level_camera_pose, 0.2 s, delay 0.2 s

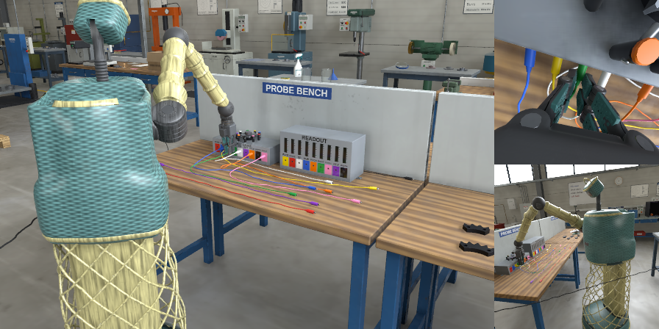R -110 711 2365, 5 100 6, 81 0 -59, 13. Base. Camera 774, -1 32 95, 100 2 0
R473678841505600506581500441013 B500500500

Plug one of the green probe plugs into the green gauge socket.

R472678841505600506581500441026
